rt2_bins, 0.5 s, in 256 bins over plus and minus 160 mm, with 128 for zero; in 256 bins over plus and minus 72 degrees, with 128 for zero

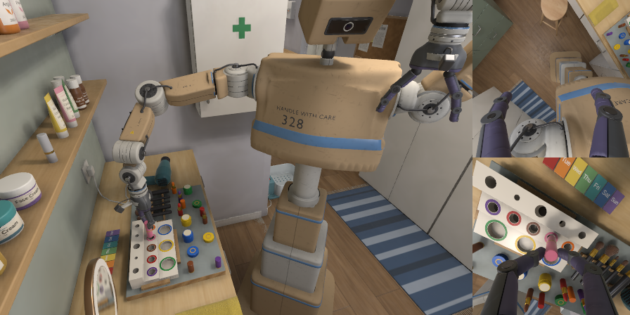R 358 -505 910, 0 0 -100, -41 -91 0, 15, tips 0 -16 146, 0 16 146. L 169 226 1387, 0 0 -100, 0 -100 0, 126, tips 0 75 146, 0 -74 147. Base. Camera 844 52 1620, -78 -32 -54, -38 93 -1

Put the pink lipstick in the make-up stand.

0 128 129 108 128 128 128 254 128 122 130 128 136 132 128 128 128 128 128 128 0 128 128 128 128 128 128 128 128 128
